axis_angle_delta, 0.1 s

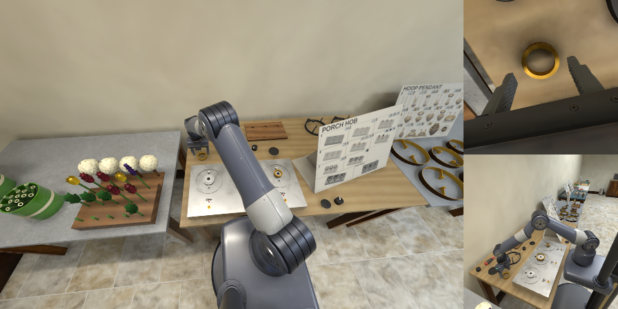R 578 281 47, 0 -1 -100, 0 -100 1, 73. Base. Camera 15 148 778, 59 -5 -81, -9 -100 0

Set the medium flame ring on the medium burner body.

position: 0.0 0.0 -0.3
base: 0.0 0.0 0.0
